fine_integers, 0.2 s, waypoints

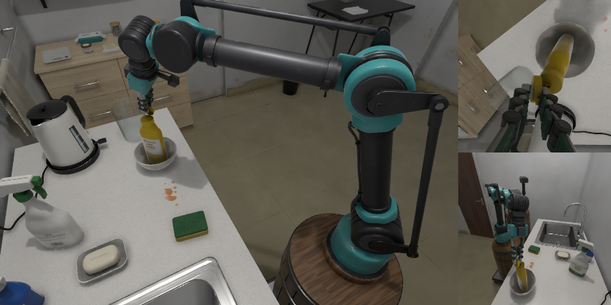R 765 434 246, 41 7 -91, -68 69 -26, 13. Camera 46 501 697, 64 -31 -70, -45 -89 -1
76538,43358,24572,-10917,24950,-1492,1342

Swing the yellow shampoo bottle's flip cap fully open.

77071,42793,24707,-10807,25657,519,1341
